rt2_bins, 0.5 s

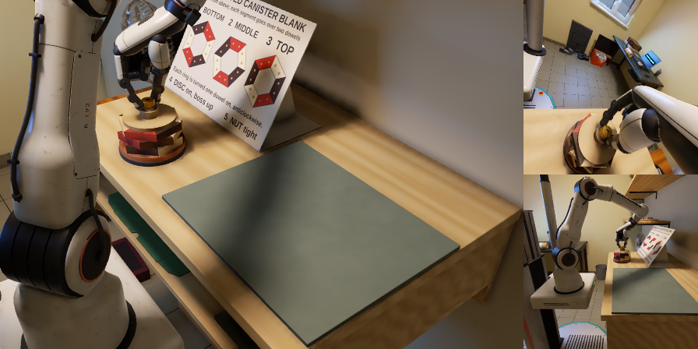R 382 378 126, -1 -1 -100, -80 59 0, 0, tips 5 51 177, 40 79 177, 9 63 99, -14 59 89, -30 57 80. Base. Camera -53 -600 661, 50 65 -57, 80 -60 2

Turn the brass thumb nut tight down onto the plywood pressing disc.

0 128 128 128 128 128 128 255 134 126 127 123 129 127 128 128 128 128 128 128 128 128 128 128 128 128
